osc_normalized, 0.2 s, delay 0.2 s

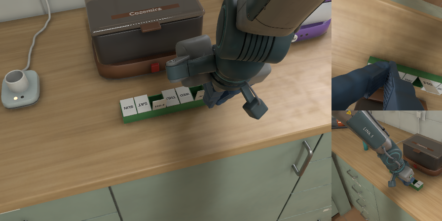R 707 -48 68, 40 0 -91, -1 100 0, 0. Camera 308 122 547, 63 -12 -77, -25 -97 -5

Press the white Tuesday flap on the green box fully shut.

[0.081, 0.002, 0.004, 0.000, 0.000, 0.000, 1.00]
